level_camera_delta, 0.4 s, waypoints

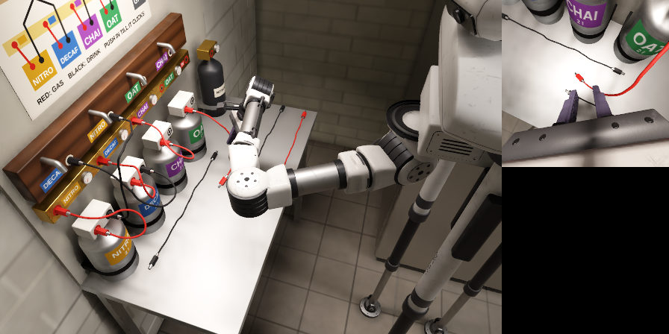R -90 825 879, -42 91 -4, -32 -10 94, 28. Base. Camera 987, -3 73 69, 100 4 0

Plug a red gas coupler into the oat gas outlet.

R476594484508444491500 B500500500
